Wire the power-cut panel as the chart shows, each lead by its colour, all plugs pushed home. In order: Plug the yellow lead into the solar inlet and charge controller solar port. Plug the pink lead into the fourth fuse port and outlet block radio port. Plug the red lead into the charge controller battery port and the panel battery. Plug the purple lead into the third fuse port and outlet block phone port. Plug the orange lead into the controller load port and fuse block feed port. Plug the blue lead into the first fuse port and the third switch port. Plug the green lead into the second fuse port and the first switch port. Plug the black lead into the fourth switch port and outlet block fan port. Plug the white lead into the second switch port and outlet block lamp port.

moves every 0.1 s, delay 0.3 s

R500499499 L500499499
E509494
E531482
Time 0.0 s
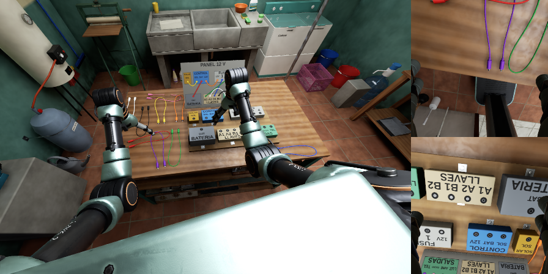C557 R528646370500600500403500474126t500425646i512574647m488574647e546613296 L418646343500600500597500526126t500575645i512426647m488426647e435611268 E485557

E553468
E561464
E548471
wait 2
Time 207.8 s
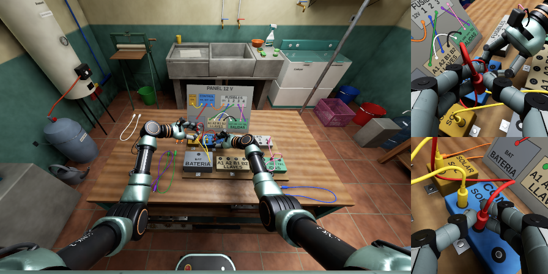C548 R513664390437552557557482580004t500490645i512509646m488513647e553617279 L489634379578545545539521410004t500511645i512492646m488488647e442621274 E500548

R500513497
R500514496
hold
R501510496
hold
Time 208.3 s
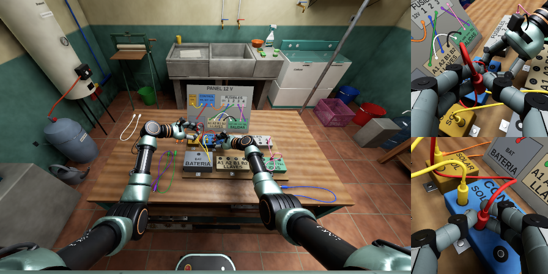C548 R512666391437552558557482580003t500491644i512509646m488513647e553617280 L489634379578545545539521410004t500511645i512492646m488488647e442621275 E500548

hold
R500505498499500500500t500514493i500489495m500485494 L501502501
R500500499500500500500t500504497i500498498m500494497 L501505501500501500500
R500500499t500493500i500508500m500503499 L501507501
Rt500489501i500511501m500507500 L501508499
R500499498t500488501i500512501m500508500 L501508496500501500500
R501497496t500492501 L501508494
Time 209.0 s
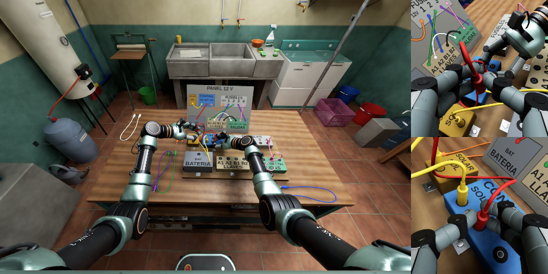C548 R512665390437551558557481580005t500489644i512509646m488513647e553617279 L489636379578545544539521410004t500511645i512492646m488488647e442620275 E500548

R509489491t500497500i500503500m500502500 L501507493
R518478486501500501500 L501507492
R523464481t500501500i500499500 L501506491
R523453479 L501505490501501500500
R524449482500501500500 L500504490
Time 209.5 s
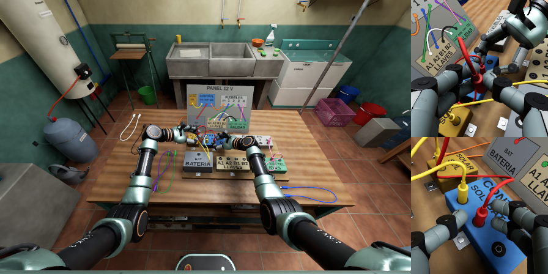C548 R515663388437552558558481580026t500478645i512521646m488521646e553618276 L490640377578545543538521410004t500511645i512492646m488488647e442621273 E500548

R528452485499504500500t500497500i500504500m500504500 L499504490
R539465483498508501500i500504500 L499503490
R548479479497511502500 L500502489
R551485472497512502500 L501501489
R549485466497511502500 L501500489
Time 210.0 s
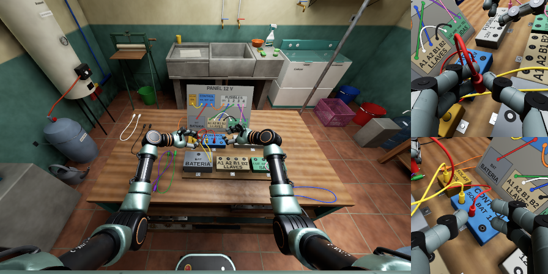C548 R529640379439551561561482577027t500477645i512522646m488521647e562624266 L489643373579544543537522410004t500511645i512492646m488488647e442623269 E500548

R541484458497509503500 L500500488
R532483452496507503500 L499500488
R516483448494504503500 L499500489
R504484446493502504500 L499499490
R496488456494500504500 L499499492
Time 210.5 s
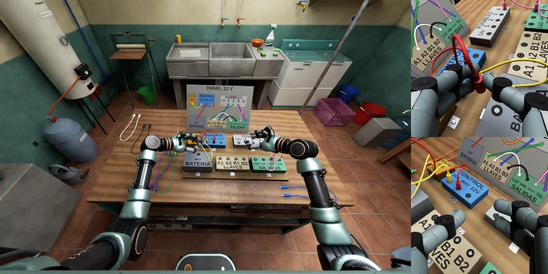C548 R553632361450553568576489564032t500475645i512524646m488524647e586625248 L489644367579544543537522410004t500511645i512492646m488488647e442626264 E500548

R494492469496498503500 L499500494
R495495484 L499500497
hold
hold
hold
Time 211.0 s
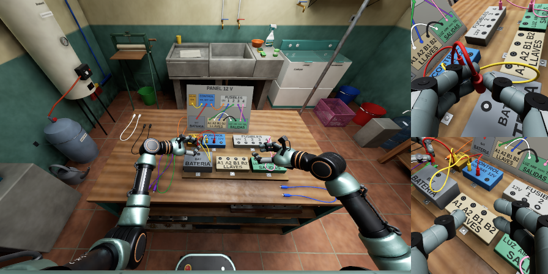C548 R554626339448557564577500564032t500475645i512524646m488524647e612611230 L489645364579544543537522410004t500511645i512492646m488488647e442628260 E500548

L499500498
L499504498499501502500
L499510498499501503500
L499515499499501504500
L499519498499501505500
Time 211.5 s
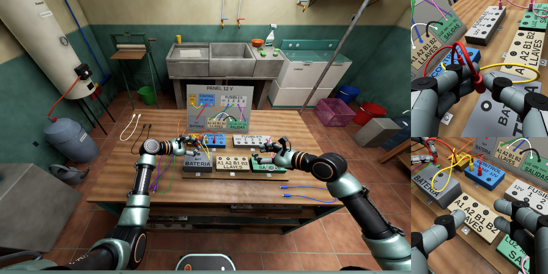C548 R554626339447557563577500564032t500475645i512524646m488524647e612611230 L489646364579545542536521409004t500511645i512492646m488488647e442628260 E500548

L499515498
L499511498500500502500
R499499498 L499505499
hold
hold
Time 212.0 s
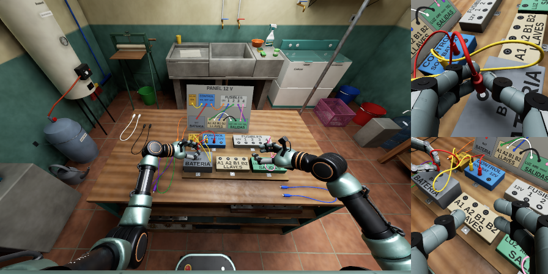C548 R554626339447557563577500564032t500475645i512524646m488524647e612611229 L489654363576551540534522409004t500511645i512492646m488488647e443627260 E500548

hold
L500500499
L500502499
L499504499
L499505499
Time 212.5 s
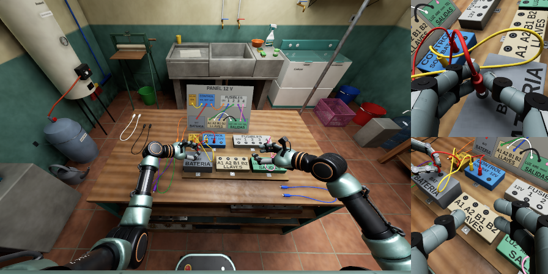C548 R554626339447557563577500564032t500475645i512524646m488524647e612611229 L489654363576551541534523409004t500511645i512492646m488488647e443627260 E500548

L499505499
L499506499t500483491i500512494m500516493
L499507498
L499508498500500500500
L499510498
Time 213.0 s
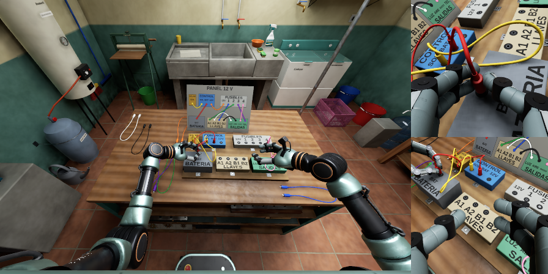C548 R554626339447557563577500564032t500475645i512524646m488524647e612611230 L489657364576551541534523409004t500511644i512492646m488488647e443627260 E500548

L498511498
L498512497
L498513497
L499510498
L498510497
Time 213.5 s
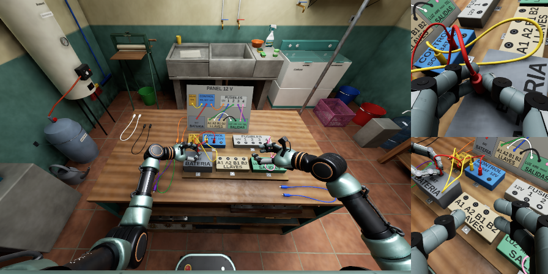C548 R554626340447557563577500564032t500475645i512524646m488524647e612611230 L489658364576550541534524409004t500510644i512492645m488487647e442627261 E500548

hold
hold
R500504503498498500500 L499505498499500500500t500485493i500512495
R501510507498496501500 L499500499500500500500t500491496i500506497m500510496
R500514510498493503500 L500499499t500503500i500496500m500500499
R498516510498491504500 Lt500510502i500489501m500493500
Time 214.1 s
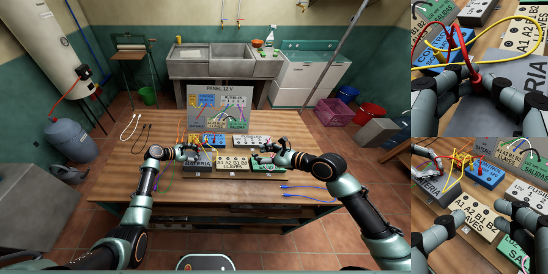C548 R554626340447557563577500564032t500475645i512524646m488524647e612611230 L489659364576549542534524409004t500510644i512491646m488487647e442627261 E500548

R496514509499490505500 Lt500511501i500488501m500492500
R493511509500489507500 L497498498t500510501i500489501m500492500
R491507508502489508500 L488491494t500504500i500495500m500496500
R490505507503490508500 L478481490i500499500m500499500
R489502506504491508500 L472467487500500499500i500501500m500501500
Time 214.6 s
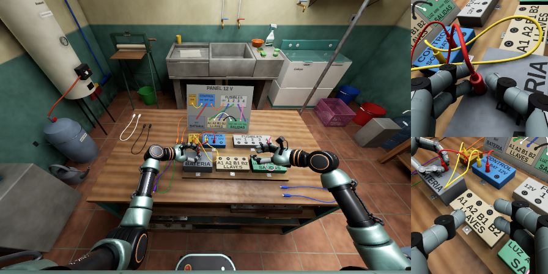C548 R554634344435555553566507575032t500475645i512524646m488524647e604618237 L489659363576550542534524409021t500519645i512482646m488482647e443628259 E500548

R488499505505491508500 L473456487500500500500
R488498505506492509500 L477451494499499504500
R489497506506493509500 L482456505497498509500t500505500i500495500m500495500
R490496506506493509500 L478474519493494518500t500513500i500487500m500486500
R490495506507493509500 L472495529489490525500t500517500i500483500m500483500
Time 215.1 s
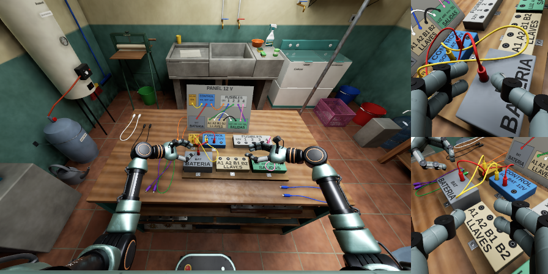C548 R548635348419540542550510586032t500475645i512524646m488524647e596621245 L478643359576550542534524409025t500522645i512479647m488480646e433629256 E500548

R490493505507494509500 L468505529488488527500m500486500
R490492505507495509500 L465503525488486528500
R490491504508496509500 L464497519487485528500
R490491503508496509500 L466491513487485527500
R492492502506497507500 L473489508490487522500
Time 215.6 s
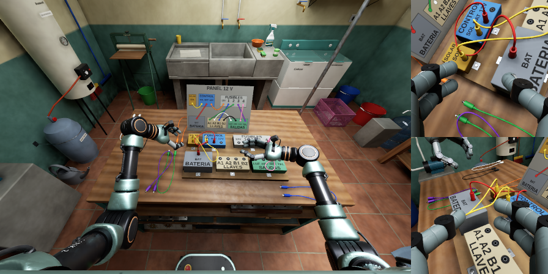C548 R542632351409520535537507593032t500475645i512524646m488524647e589623251 L463637370544580541539524411056t500538645i512464647m488464647e438620275 E500548

R495494502504498505500 L482491504493491516500
R497496501503499503500 L491495501496495509500
L497497499
hold
hold
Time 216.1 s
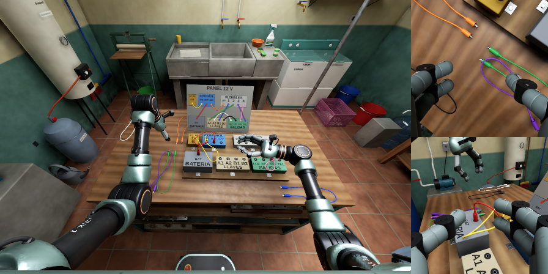C548 R538629353405504531532501595032t500475645i512524646m488524647e585623255 L448633376502596529549525416060t500539645i512462647m488462647e445611286 E500548

hold
hold
R500500499 L499500499
L499500499
L499500499
hold
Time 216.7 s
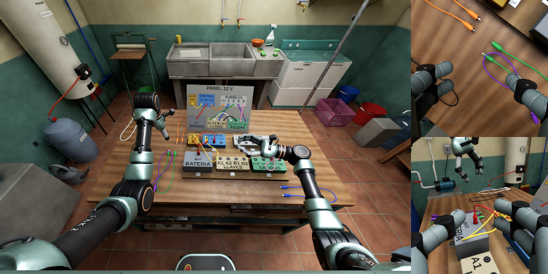C548 R538628353405504532532500595032t500475645i512524646m488524647e585623255 L448633376501596529549525417060t500539645i512462647m488462647e445611286 E500548

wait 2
Lt500506502i500494501m500495501
Lt500514504i500483503m500483503
Lt500529502i500476502m500476502
Lt500527500i500470499m500469499
Lt500522497i500478497
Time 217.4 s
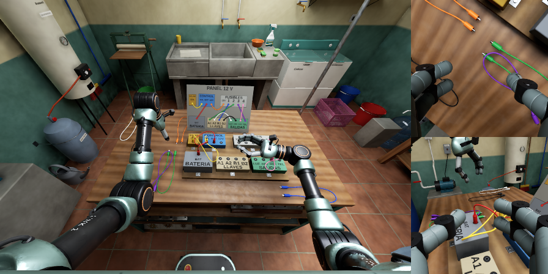C548 R538629353405504532532500595032t500475645i512524646m488524647e585623255 L447633376501596529549525417070t500544647i512457648m488457648e445611286 E500548

hold
Lt500506498
hold
Li500499500 B500500501
B500496508
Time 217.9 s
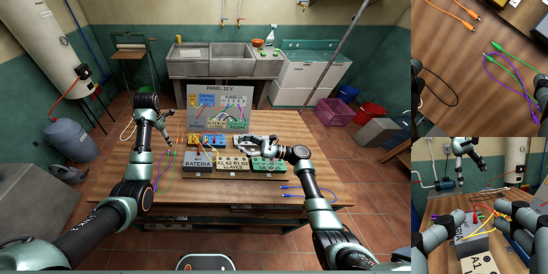C548 R538629353405504532532500595032t500475645i512524646m488524647e586623255 L447633376501596529549525417126t500573646i512428647m488427647e445611286 E500548

B500488521
R500500499 B500478535
B500470548
B500463559
B501458568
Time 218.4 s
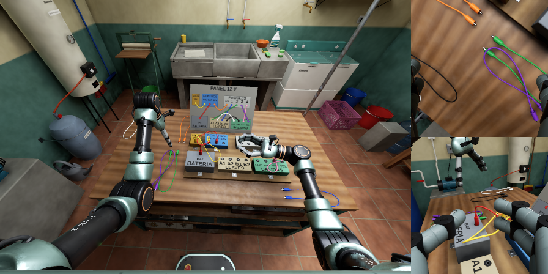C548 R539629353405504532532500595032t500475645i512524646m488524647e586623254 L448634376501596529549525417126t500576645i512426647m488427647e446611287 E500548

B502456573
B502456574
B501457573
B501460567
B501464559
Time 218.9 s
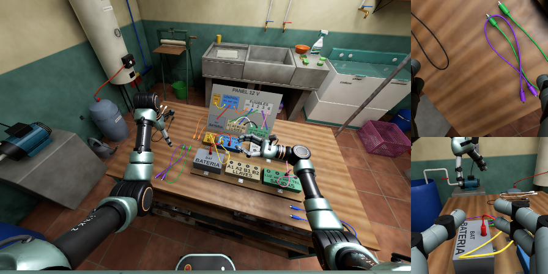C548 R538629354405503532532500595032t500475645i512524646m488524647e585623256 L447633376501596529549525417126t500576645i512426647m488427647e445611287 E500548

B501471548
B500480534
B500489520
hold
R497498498
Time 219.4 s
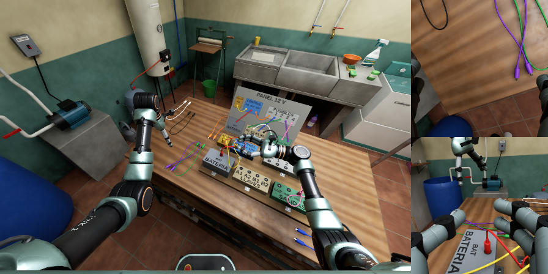C548 R538629354405503531532500595032t500475645i512524646m488524647e584623255 L447633376500596529549525417126t500576645i512426647m488427647e444611287 E500548

hold
hold
hold
hold
hold
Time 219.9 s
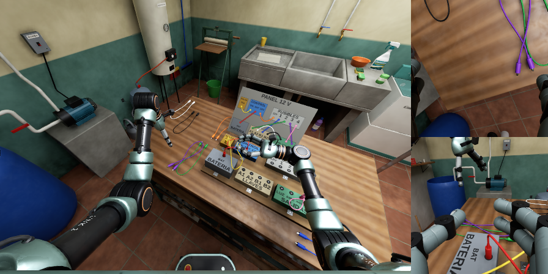C548 R538629353405504532532500595032t500475645i512524646m488524647e586623255 L448634376501596529549525417126t500576645i512426647m488427647e446611286 E500548

hold
hold
L499513494496499500500t500492500i500508500m500507499
L499528489491499500500t500487500i500512500m500511499
L498543484487499500500i500512500m500511500
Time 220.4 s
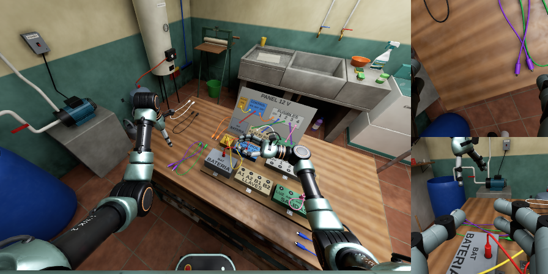C548 R538629353405504532532500595032t500475645i512524646m488524647e586623255 L448633376501596529549525417126t500576645i512426647m488427647e445611286 E500548

L497551481485498500500t500490500i500511500m500511500
L497556479486498500500t500493500i500511500m500512500
L497554480489498499500t500494500i500511500m500511500
L498544485493499499500t500495500i500511500m500511500
L499530492497499500500t500494500i500511498m500511498
